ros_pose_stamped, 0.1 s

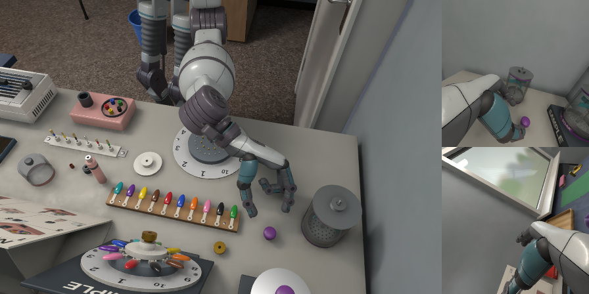R 656 -81 360, 69 73 5, 73 -68 -13, 119, tips 21 -14 152, 30 130 154, 6 130 155. L 538 735 63, 55 46 -70, 64 -76 0, 32, tips 21 -22 153, 22 -94 155, 9 -54 93. Base. Camera 833 797 670, -50 -31 -81, -53 85 0
right_pose: {position: {x: 0.6565, y: -0.0810, z: 0.3597}, orientation: {x: -0.649, y: -0.233, z: -0.646, w: 0.328}}
right_gripper: {position: 0.1190}
right_thumb: {thumb_x: 0.0213, thumb_y: -0.0136, thumb_z: 0.1519}
right_index: {index_x: 0.0299, index_y: 0.1296, index_z: 0.1536}
right_middle: {middle_x: 0.0057, middle_y: 0.1302, middle_z: 0.1545}
left_pose: {position: {x: 0.5385, y: 0.7352, z: 0.0629}, orientation: {x: -0.865, y: -0.315, z: -0.366, w: 0.135}}
left_gripper: {position: 0.0322}
left_thumb: {thumb_x: 0.0215, thumb_y: -0.0215, thumb_z: 0.1534}
left_index: {index_x: 0.0216, index_y: -0.0942, index_z: 0.1549}
left_middle: {middle_x: 0.0088, middle_y: -0.0540, middle_z: 0.0926}
base: {forward: 0.0000, left: 0.0000, turn_left: 0.000}

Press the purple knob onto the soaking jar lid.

right_pose: {position: {x: 0.6565, y: -0.0809, z: 0.3598}, orientation: {x: -0.649, y: -0.233, z: -0.646, w: 0.328}}
left_pose: {position: {x: 0.5542, y: 0.7461, z: 0.0527}, orientation: {x: -0.865, y: -0.315, z: -0.366, w: 0.135}}
left_gripper: {position: 0.0252}
left_thumb: {thumb_x: 0.0215, thumb_y: -0.0265, thumb_z: 0.1534}
left_index: {index_x: 0.0226, index_y: -0.0892, index_z: 0.1549}
left_middle: {middle_x: 0.0088, middle_y: -0.0540, middle_z: 0.0927}
